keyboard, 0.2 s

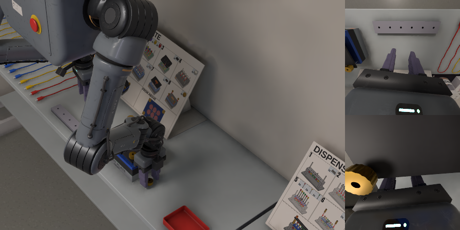R -16 1356 1290, 0 100 0, 72 0 70, 40. L -251 1251 1588, 0 100 0, -49 0 87, 36. Base. Camera 1381, 3 64 77, 100 -4 0

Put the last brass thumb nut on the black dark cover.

R> f6 x40
